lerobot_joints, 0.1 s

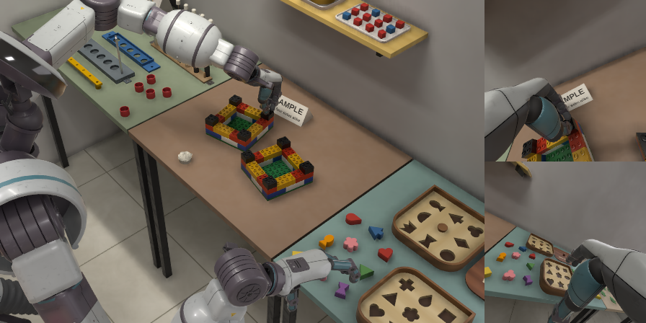R joints 38 31 33 133 38 -90 4, 595 -497 189, 38 -4 -93, 92 -11 38, 119, tips 21 -14 152, 30 130 154, 6 130 154. L joints 130 40 -112 92 57 -69 91, 881 228 84, 2 0 -100, -89 -46 -1, 5, tips 21 -44 153, 30 -67 153, 6 -71 154. Torso joints 379. Base. Camera 94 -1107 1281, 34 65 -68, 89 -46 -1
{"right_j1.pos": 37.6, "right_j2.pos": 30.5, "right_j3.pos": 33.5, "right_j4.pos": 133.2, "right_j5.pos": 38.3, "right_j6.pos": -90.1, "right_j7.pos": 3.6, "right_grip.pos": 100, "right_thumb_x.pos": 21.3, "right_thumb_y.pos": -13.6, "right_thumb_z.pos": 151.9, "right_index_x.pos": 29.9, "right_index_y.pos": 129.6, "right_index_z.pos": 153.6, "right_middle_x.pos": 5.8, "right_middle_y.pos": 130.3, "right_middle_z.pos": 154.5, "left_j1.pos": 129.7, "left_j2.pos": 40.2, "left_j3.pos": -111.9, "left_j4.pos": 92.2, "left_j5.pos": 56.6, "left_j6.pos": -68.9, "left_j7.pos": 90.9, "left_grip.pos": 4, "left_thumb_x.pos": 21.0, "left_thumb_y.pos": -43.8, "left_thumb_z.pos": 152.6, "left_index_x.pos": 29.6, "left_index_y.pos": -66.6, "left_index_z.pos": 152.8, "left_middle_x.pos": 5.9, "left_middle_y.pos": -71.1, "left_middle_z.pos": 154.1, "t1.pos": 379.1, "forward.pos": 0.0, "left.pos": 0.0, "turn_left.pos": 0.0}

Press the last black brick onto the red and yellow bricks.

{"right_j1.pos": 38.0, "right_j2.pos": 30.6, "right_j3.pos": 32.9, "right_j4.pos": 132.9, "right_j5.pos": 38.0, "right_j6.pos": -90.1, "right_j7.pos": 3.8, "right_grip.pos": 100, "right_thumb_x.pos": 21.2, "right_thumb_y.pos": -13.5, "right_thumb_z.pos": 151.9, "right_index_x.pos": 30.0, "right_index_y.pos": 129.5, "right_index_z.pos": 153.6, "right_middle_x.pos": 5.7, "right_middle_y.pos": 130.2, "right_middle_z.pos": 154.5, "left_j1.pos": 128.7, "left_j2.pos": 39.8, "left_j3.pos": -113.3, "left_j4.pos": 93.6, "left_j5.pos": 51.0, "left_j6.pos": -69.3, "left_j7.pos": 94.7, "left_grip.pos": 0, "left_thumb_x.pos": 22.0, "left_thumb_y.pos": -51.8, "left_thumb_z.pos": 150.6, "left_index_x.pos": 29.7, "left_index_y.pos": -67.8, "left_index_z.pos": 152.7, "left_middle_x.pos": 5.9, "left_middle_y.pos": -70.0, "left_middle_z.pos": 153.0, "t1.pos": 378.2, "forward.pos": 0.1, "left.pos": 0.0, "turn_left.pos": 0.0}
